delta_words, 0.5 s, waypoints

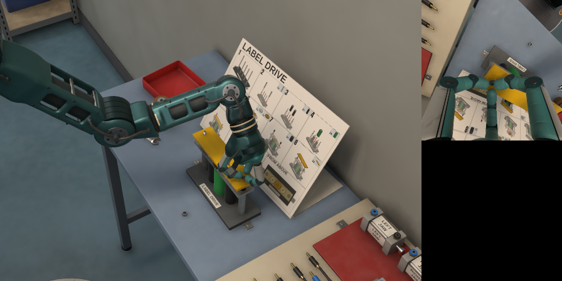R 88 1098 890, 0 100 0, -58 0 81, 12, tips 0 -15 139, 11 7 137, -12 7 139. Base. Camera 1263, 0 74 68, 100 -1 0

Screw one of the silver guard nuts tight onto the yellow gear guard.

R left 2 up 3 near 2 ccw 25 close 2t500502498i500500500m501499498 B500500500
